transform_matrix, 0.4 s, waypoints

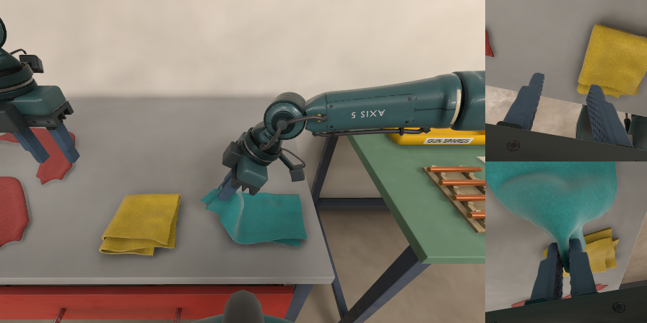R 433 39 272, 0 51 -86, -100 -1 -1, 9. L 436 336 369, 0 0 -100, 1 -100 0, 45. Base. Head 0 41. Camera 113 0 636, 75 0 -66, 0 -100 0
right matrix: 0.010 -1.000 0.003 0.433 -0.859 -0.007 0.513 0.039 -0.512 -0.008 -0.859 0.272; gripper: 0.009
left matrix: 1.000 0.007 0.003 0.436 0.007 -1.000 -0.003 0.336 0.003 0.003 -1.000 0.369; gripper: 0.045
base: 0.000 0.000 0.000
head: 0.002 0.720

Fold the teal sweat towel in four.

right matrix: 0.011 -1.000 -0.006 0.433 -0.696 -0.012 0.718 0.004 -0.718 -0.004 -0.696 0.282; gripper: 0.006
left matrix: 1.000 0.007 0.003 0.436 0.007 -1.000 -0.002 0.337 0.003 0.002 -1.000 0.368
